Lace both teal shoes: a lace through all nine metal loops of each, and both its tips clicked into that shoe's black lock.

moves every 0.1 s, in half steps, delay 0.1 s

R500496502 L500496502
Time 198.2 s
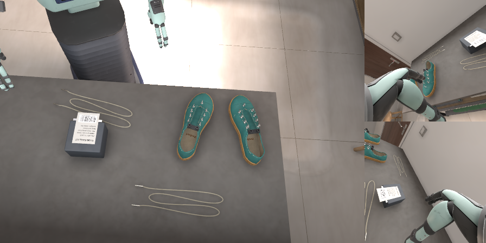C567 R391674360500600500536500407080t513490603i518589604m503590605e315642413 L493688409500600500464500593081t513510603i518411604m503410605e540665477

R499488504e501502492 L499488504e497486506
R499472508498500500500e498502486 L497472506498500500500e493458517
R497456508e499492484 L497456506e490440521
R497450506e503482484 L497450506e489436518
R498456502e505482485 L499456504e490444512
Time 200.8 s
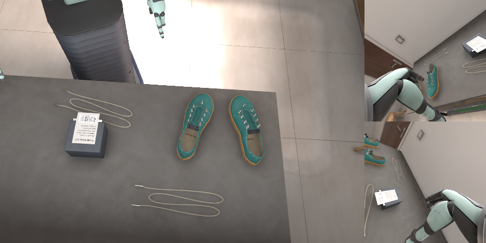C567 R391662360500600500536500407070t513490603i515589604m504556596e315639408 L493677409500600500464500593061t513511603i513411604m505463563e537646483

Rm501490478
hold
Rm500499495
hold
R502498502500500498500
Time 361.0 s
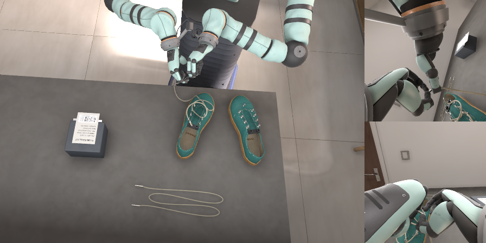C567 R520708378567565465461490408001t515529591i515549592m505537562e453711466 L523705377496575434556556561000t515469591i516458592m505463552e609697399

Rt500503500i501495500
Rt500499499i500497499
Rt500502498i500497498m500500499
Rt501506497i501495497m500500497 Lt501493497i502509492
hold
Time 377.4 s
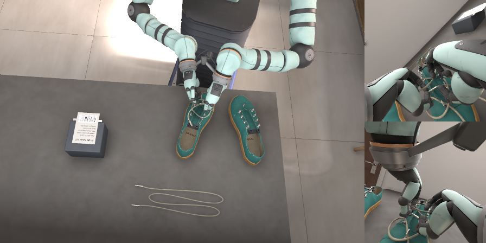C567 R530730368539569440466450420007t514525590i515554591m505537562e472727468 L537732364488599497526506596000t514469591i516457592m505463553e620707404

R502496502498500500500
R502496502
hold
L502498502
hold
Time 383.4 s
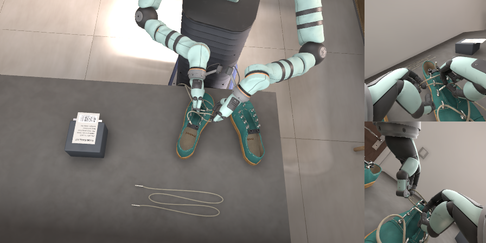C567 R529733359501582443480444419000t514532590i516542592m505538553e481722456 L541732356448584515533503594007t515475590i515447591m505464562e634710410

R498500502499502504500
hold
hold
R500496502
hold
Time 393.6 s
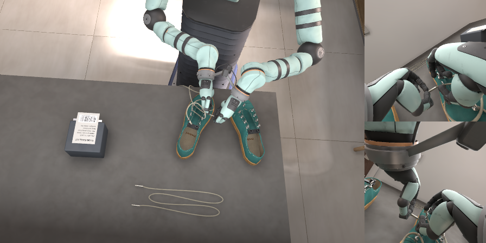C567 R539730358518575436466443425007t514526590i515554592m506537562e489725457 L546734354467594499531512594000t515468590i516456592m506463557e633710409

R504496501495498491500e494498497 L506488499494504485500
L502494500
L502498502500500498500
hold
hold
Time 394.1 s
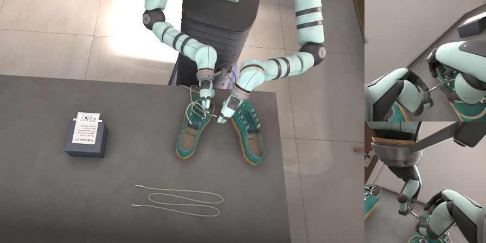C567 R540730357522572434464443426007t514526590i515554592m506537562e488725457 L548733353477597497534511593000t515468590i516456592m506463557e632708407

R500496502
L498496502
hold
hold
R507504495500502498500
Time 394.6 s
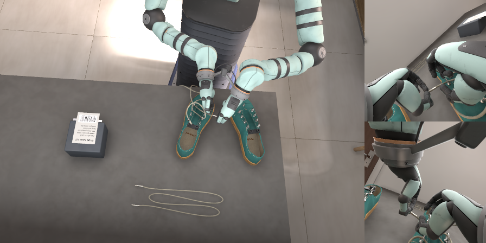C567 R540730357522572434464443426007t514526590i515554592m506537562e488725457 L547733353477597497534511593000t515468590i516456592m506463557e632708407

R515512486502504500500
R515514484
R510512488500502500500t500503500i500497500
R505504495502500498500t501505500i501494500
R500498500504500499500t500505500
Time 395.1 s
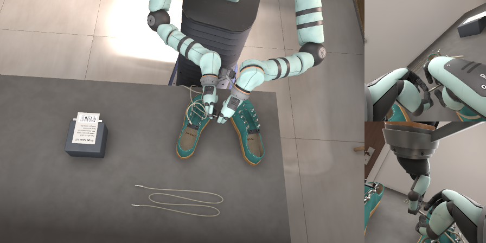C567 R543734353521573435462445426003t515528590i515551592m506537562e493724455 L547733353477597497534511593000t515468590i516456592m506463557e632708407

R498496502502500498500t500503500i501494499 L499496504
Rt500502500i501494499
Rt500497500
Ri500495500
Rt500502499i500498499
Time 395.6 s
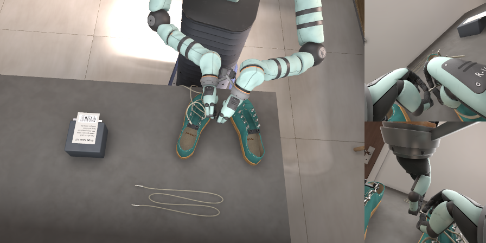C567 R543734353522574436462446425000t515528591i516543592m506537562e493723455 L548733353477597497534511593000t515468590i516456592m506463557e632708407

Rt501507497i501496497m500500498
Rt501511496i501494496m500500497
Ri501494496
Rt501506498i501496498m500500497
Ri501495497
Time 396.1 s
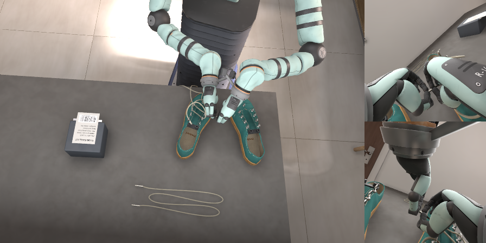C567 R543734353522574436462446425000t515532590i517542591m506537559e493723455 L548733353477597497534511593000t515469590i516456592m506463557e632708407

Rt501506497m500500497 Lt500499500i500501500
Ri500495497 L498496502502500498500t500501500i500499500
Rt500505498m500500497 Li500498500
Ri499496498 L500496502t500502500i500497500
Rm500500498 L508488501t500503500i499497500
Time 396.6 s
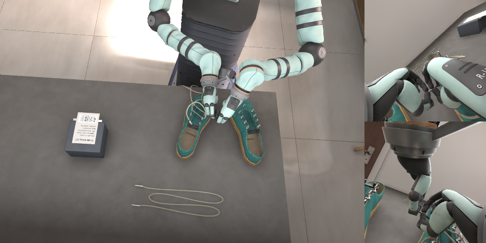C567 R543734353522574436462446425000t515532590i517543591m506537555e493723455 L547733353477597498534510593000t515470591i516455592m506463557e632708407

Rm500501499 L517480497502500500500t500506500i499493500m500500501
Rt501504498 L528478491503500505500t500504500i499493500m500500502
R500494502 L537482488503500509500t500502500
R500480502 L535490488504502511500m500501504
R499460504 L526496488502502511500
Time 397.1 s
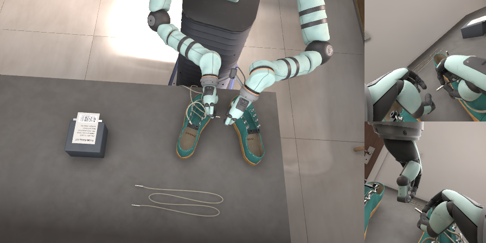C567 R543732353522574436462446425000t515532591i516543592m506538554e493723454 L555729350472596501535509593007t514474591i515447592m506463559e639705408

R497440504499502504500m500500501e496486485 L513498494501500506500
R495426505497502506500e497482481 Lm500500501
R489412506496504510500e501480480
R489404506496506513500e506478477
R488398508495506515500e505474470 L499496504
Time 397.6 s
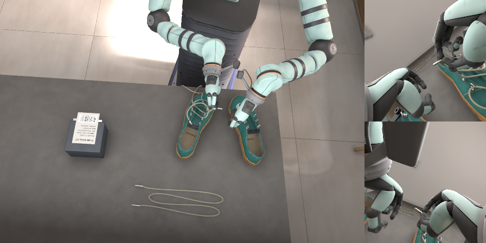C567 R541712354515573434464442427000t515532590i516543592m506538554e493719450 L557729349469595502534509593007t514474590i515447592m506464562e640705409

R488396508495506517500e492460462
R486398508493506517500e483446455 Lm500500501
R486398508493506517500e485442457
R486400510495506517500e496446463
R488406510495506515500e494442464
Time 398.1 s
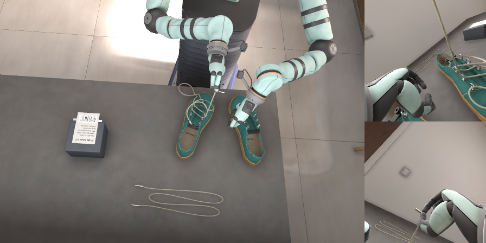C567 R538684356499571430470433432000t515532590i516543592m506538554e491706439 L557729349469595502534509593007t514474591i515447592m506464562e640705409

R490426509496506511500e493452470
R493450505497504508500
R495472503
hold
hold
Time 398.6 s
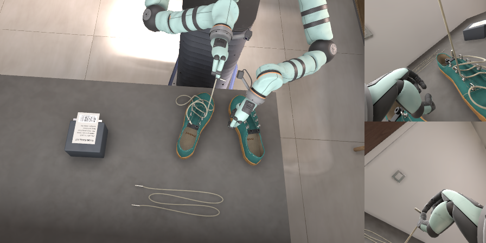C567 R536673356493569428473429435000t515532590i516543592m506538554e491699435 L557729349469595502534509593007t514474591i515447592m506464562e641705409

hold
hold
hold
R497496504
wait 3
R499480504e493480493
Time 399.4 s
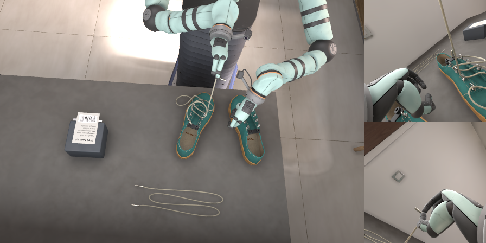C567 R536673356493569428473429435000t515532590i516543592m506538554e490699435 L557729349469595502534509593007t514474591i515447592m506464562e641705409

R499460504e487460484
R497444504e486442477
R497434504e484432475
R497426504e490430478
R499424504e503440482
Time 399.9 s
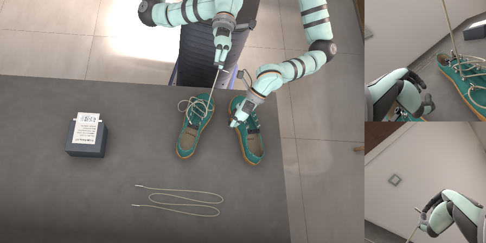C567 R536658356493569428473429435000t515532590i516543592m506538554e487684429 L557729349469595502534509593007t514474591i515447592m506464562e641705409

R499422504
R499424504
R499426504e508448489
R499430504e501440492
R497442504e497446495
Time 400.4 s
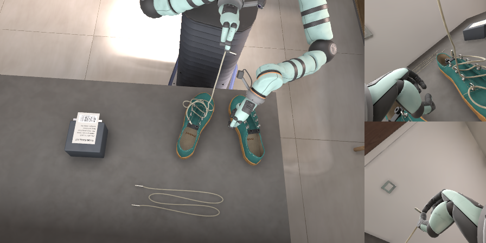C567 R536638356493569428473430434000t515532590i516543592m506538554e490669426 L557729349469595502534509593007t514474591i515447592m506464562e640705409

R497456504e496460497
R497474504
hold
hold
hold
hold
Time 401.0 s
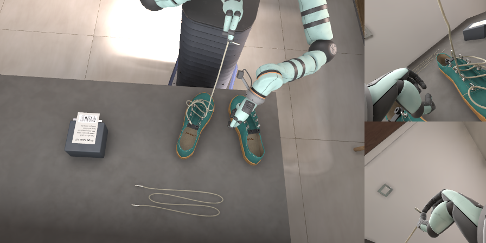C567 R536633356493569428473429435000t515532590i516543592m506538554e490664426 L557729349469595502534509593007t514474591i515447592m506464562e641705409

hold
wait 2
R482506513502500498500
R461516526505500497500
R439528536505498493500
R423538546508498491500e442556521
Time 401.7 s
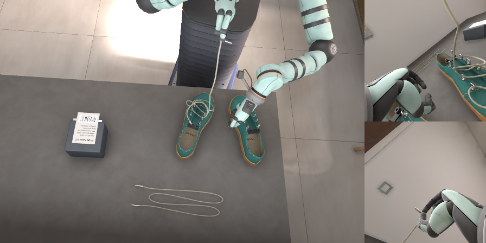C567 R529637361496571430471432433000t515532590i516543592m506538554e484671427 L557729349469595502534509593007t514474591i515447592m506464562e640705409

R414542550510498491500e438558528 Le501492496
R414546550512498490500e439562534
R419554547512498490500e442564541
R424564542512500490500e443566547
R433574537512500490500
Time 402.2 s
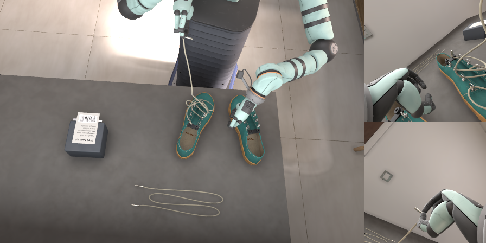C567 R507652373504577437467441426000t515532590i516543592m506538554e468688438 L557729349469595502534509593007t514474591i515447592m506464562e641704408

R440584530514498490500
R452594522514498490500 L493496505496500501500
R463598516512498490500 L484494509492502501500
R469600505510498490500 L478492512486502502500
R473600493512498490500 L471492513483502503500
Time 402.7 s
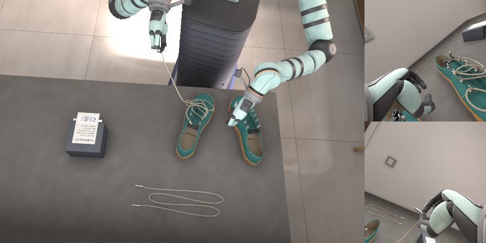C567 R495678378513583445463453420000t515532590i516543592m506538554e458706455 L554729350468595496535515592007t514474591i515447592m506464562e640706409

R477598480512498490500 L469492513481502503500
R479596466510498490500 L467492513481504503500
R482592452510498490500e499516520 L467494515481504505500
R485586443510498490500 L467496515479502505500
R489582435510498490500 L467496513479502505500
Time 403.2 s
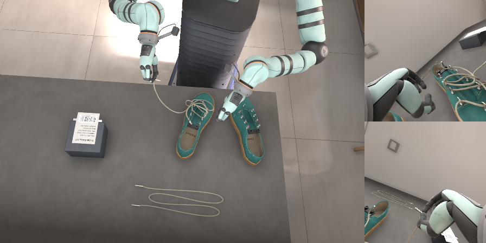C567 R489705367523586455461466415000t515532590i516543592m506538554e457714464 L545728353465592480537533587007t514474591i515447592m506464562e635712412

R495578434510498490500 L467496515481504505500
R513576449510498488500 L467498515481504503500
R536572468510498488500 L465500512481502503500
R563554499510496488500 L465500512479502505500
R581532524510496490500 L465500514479504505500
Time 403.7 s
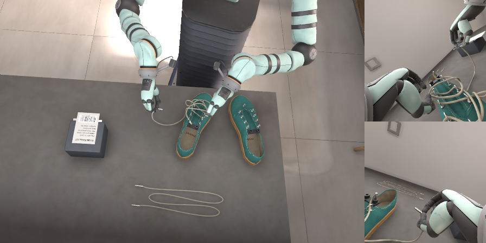C567 R496726357534587465460480411000t515532590i516543592m506538554e465716460 L535728355461585465538549578007t514474591i515447592m506464562e629718415

R583526524510498491500 L467500513481504505500
R575526511508498491500 L472500511483502503500
R559526498507498493500 L476500508487502502500
R542520493505500495500 L483500505491502503500
R521510495 L491498503
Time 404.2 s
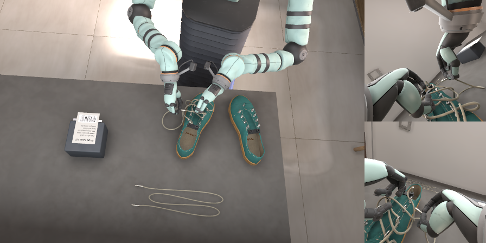C567 R513733359540587472461489409000t515532590i516543592m506538554e474721458 L528728357458579455538560570007t514474591i515447592m506464562e624722418

L497498504
R502496502
hold
hold
hold
R500496500 L502496500
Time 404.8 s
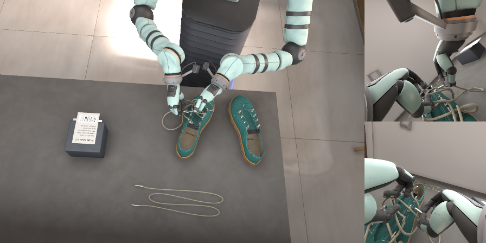C567 R515734359541587472460489409000t515532590i516543592m506538554e476721457 L527728357458578454538561570007t514474591i515447592m506464562e623723419

L502496500
hold
hold
R506500501500500502500
R512504500502500502500
R508502499
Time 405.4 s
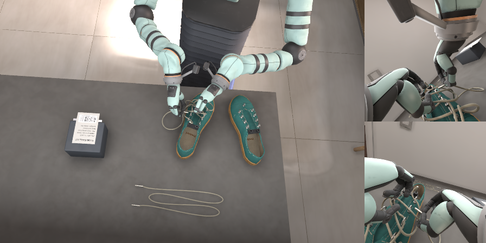C567 R516735358540587472460489409000t515532590i516543592m506538554e477721457 L527728357458578454538561570007t514474591i515447592m506464562e623722419

R504498501
R508494499
R515492496e504490489 L500496502498500500500
R517492495
R517494497 L502498502
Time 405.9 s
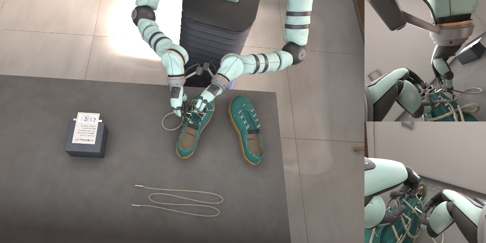C567 R519734357540588472460489409000t515532590i516543592m506538554e479719455 L527728357458578454538561569007t514474591i515447592m506464562e623722419

R512494500
R504494501
hold
hold
hold
hold
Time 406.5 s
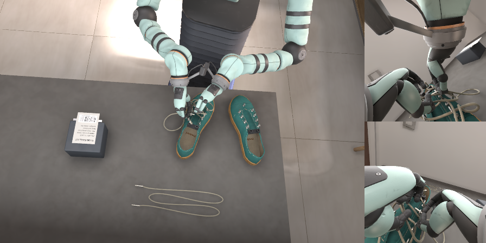C567 R521734356540587473460489409000t515532590i516543592m506538554e480719454 L527728357458578454538561569007t514474591i515447592m506464562e623722419

L492494488506496491500
L484492477509492481500e463472465
L481494479510492479500
L486500485509494483500
L494506499506496491500
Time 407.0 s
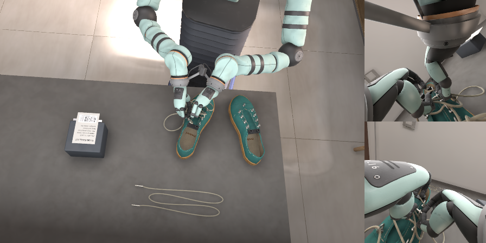C567 R521734356540587473460489409000t515532590i516543592m506538554e480719454 L524729352471586458542551575007t514474591i515447592m506464562e616718413

L501512508
L502516513
L502514511
L501508506
hold
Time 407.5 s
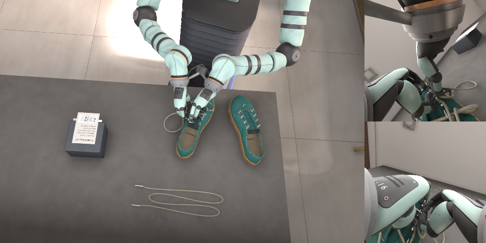C567 R521734357540587472460489409000t515532590i516543592m506538554e480719454 L524733354473587458542550576006t514474590i515447592m506464562e616719415

hold
hold
hold
hold
L502498502502500498500t500496500i501505500
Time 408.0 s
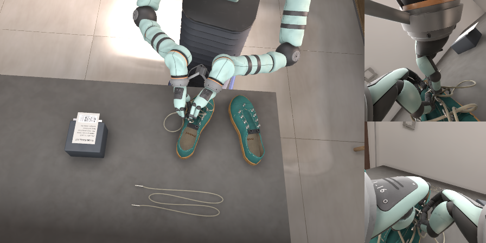C567 R521734356540587473460489409000t515532590i516543592m506538554e480719454 L524733354473587458542550576006t514474590i515447592m506464562e616719415

hold
L500496502502500498500i501505500
Lt500498500i500505500
Lt500498500i500505500
Lt500497500i500505499
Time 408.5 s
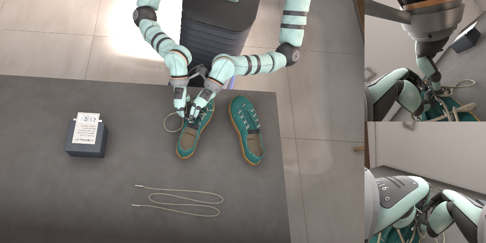C567 R521734356540587473460489409000t515532590i516543592m506538554e480719454 L524733354474588460542548577000t515470590i516453592m506464563e615719414

Lt500497500i501505499
Lt500501500i500501500
Lt501497498i501504498m500500499
Lt501495497i501505497m500500498
Lm500500497
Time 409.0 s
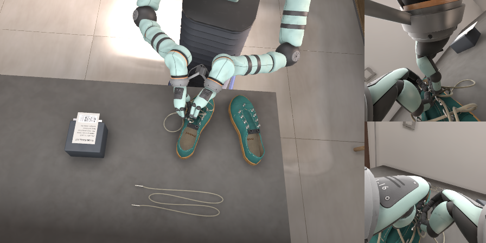C567 R521734356540588473460489409000t515532590i516543592m506538554e480719454 L524733354474588460542548577000t515469590i516457592m506464562e615719414

R500496502502498500500t500502499i500500498m500500502
Rt500497500i500506500m500498504 Lm500500497
R500498502502500498500t500494500i499510500m500499503 Lt501494498i501505497
R500496502t500494500m500500506 Lt501495498m500500497
R497490504 Lt500497499i500503498
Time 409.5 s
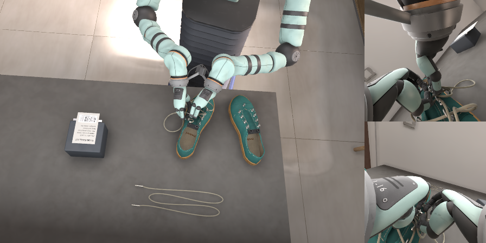C567 R521734356541588474461491408004t515527590i515551592m506536559e480719454 L524733354474588460542548577000t515468590i517457592m506464557e615719414

R497484508 L502496502
R503476507499498496500 L511494498
R511470504497496491500 L523488494
R520472499498496489500 L531484495497500504500m500500501
R527478498496496487500 L535480498495500505500
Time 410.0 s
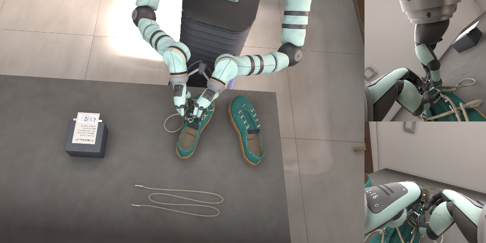C567 R523728357546585474462492408007t515526590i515553592m506537562e479718453 L529731353473587459542549577000t515469591i516457592m506464556e619719414

R522484500496498489500 L532478501493500505500
R514488500497498493500 L524480504493500505500e529496499
R506492501 L513488504e519496497
hold
hold
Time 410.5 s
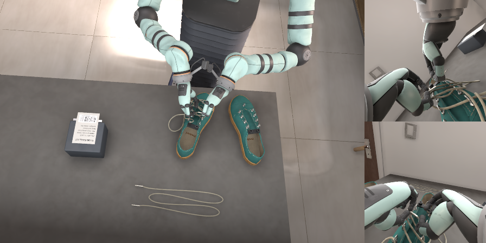C567 R526726356551582473463492407007t515526590i515553592m506537562e481718452 L534728353470585456540553575000t515469591i516457592m506464557e625719415

hold
hold
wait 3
R510502500502500502500e502490490
R521508497505502507500e505484483
R519510495e505486485
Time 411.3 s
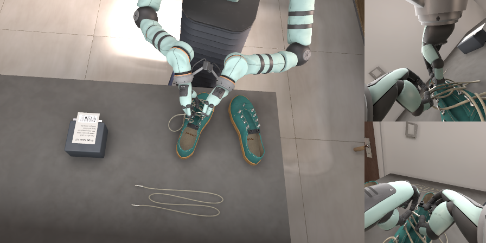C567 R528727356549584474463493407007t515526590i515553592m506537562e481717451 L534728353470585456540553575000t515469591i516457592m506464557e625718415

R513512496502500502500t500503500i500497500e502490490
R506506499502500500500t500505500i501495500e499492492
R502500502504500499500i501495500 L499496504
Ri501495500
Rt500502500i500495500
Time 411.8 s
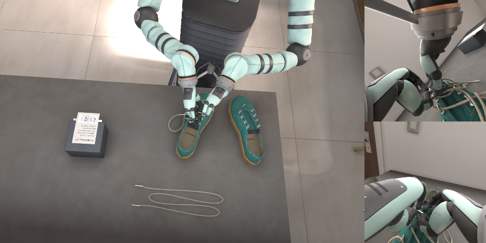C567 R530730355548585477463495407000t515530590i516548592m506537562e481715449 L534728353470585456540553575000t515469591i516457592m506464557e625719415

R500496502t500497500i500495499
Rt500499500i500499499
Rt500502498i500498498m500500499
Rt501506498i501496498m500500497
hold
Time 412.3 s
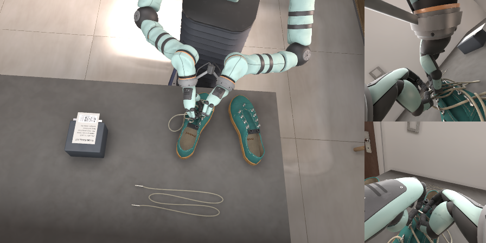C567 R530730355548585477463495407000t515531589i516543591m506537561e481715449 L534728353470585456540553575000t515469591i516457592m506464557e625719415

Rt500503499i500498499m500500497
Rt500504498i500497498m500500497
Rt500505498i500496498
Ri501496498m500500497 L500496502
Rt501504498
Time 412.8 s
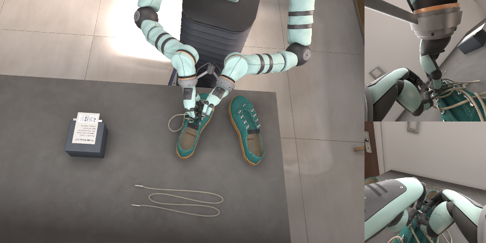C567 R530730355548585477463495407000t515531590i516543591m506537557e481715449 L534728353470585456540553575000t515469591i516457592m506464557e625719415

Ri501497498m500500498
Rm500500498
Rt500503499
Lt500498499i500502499
Rt500504498i500496498 L500496502502500500500t500499500i500501500
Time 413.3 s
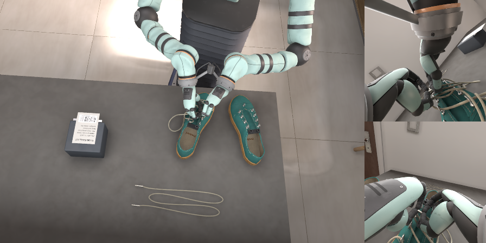C567 R530730355548585477463495407000t515531590i517543591m506537554e481715449 L534728353470585456540553575000t515469591i516457592m506464557e625719415

Rm500501499 L500496502504500499500t500501500i500499500
Lt500502500
L502496502t500503500i500498500
L511488504t500504500i499494500m500500501
L522478504502500502500t500506500i499491500m500500502
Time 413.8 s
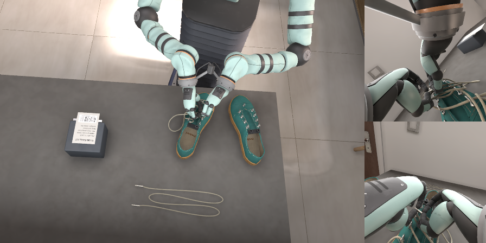C567 R530730355548585477463495407000t515531590i516543591m506538553e481715449 L535727353471586458541551576000t514471591i516454592m506464557e626718414

L522478500509502508500t500503500m500500504
R500496502498500502500 L519484493518506515500
R496492497494500511500 L514490490523506518500m499500503
R493486495488500522500 L512492488523506518500
R493484493485500528500 L510494488523506520500
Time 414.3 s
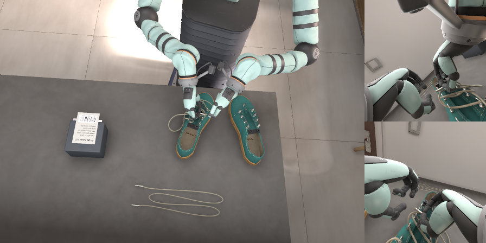C567 R529729354541587473464488408000t515531590i516543591m506538553e481715449 L539724352458587473538544582007t514475591i515447592m505464562e632714412

R493484493485500528500 L508494489525506520500
R493486493483500528500 L506496489525506519500
R491490492483500528500 L504498489526506517500
R493494493485500528500 L498502486528504513500
R493496495485500530500 L494506485529502509500
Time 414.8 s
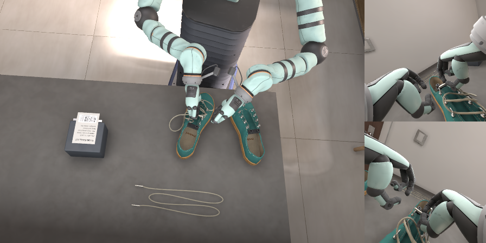C567 R527726351517590460470465411000t515531590i516543591m506538553e482713447 L540724348443582497536528589007t514475591i515447592m505464562e635709409

R493500495483500530500 L491508484530502505500
R493504495483500528500 L486510485528500501500
R493508495485498526500 L484512487527500496500
R494510497488500524500 L483512491523500494500
R496506499491500515500 L489504496513498496500
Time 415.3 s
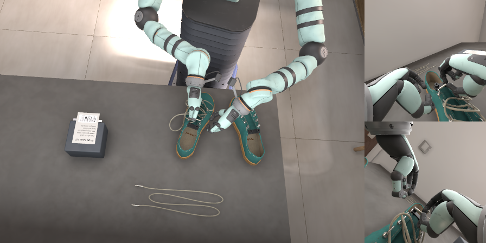C567 R524728348494585447482447417000t515531590i516543591m506538553e482713447 L536728345443580519536504593007t514475591i515447592m505464562e629703403

L496498501
hold
hold
R500496502
hold
R500498502
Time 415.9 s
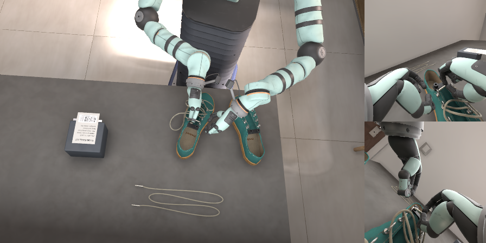C567 R524729348492584446484445418000t515531590i516543591m506538553e482714447 L536728345443580520535502594007t514475591i515447592m505464562e628703403

R497504504
R497504504
hold
R504498501
R513500498e508492491
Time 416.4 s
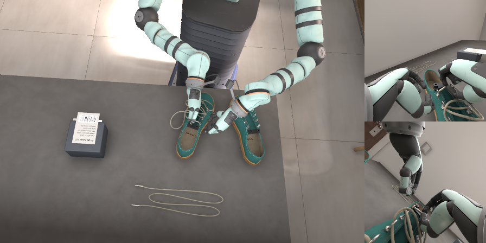C567 R524730348492584446484445418000t515531590i516543591m506538553e482714447 L536728345443580520535502594007t514475591i515447592m505464562e628703403

R517500497
R517500497
R514500498
hold
hold
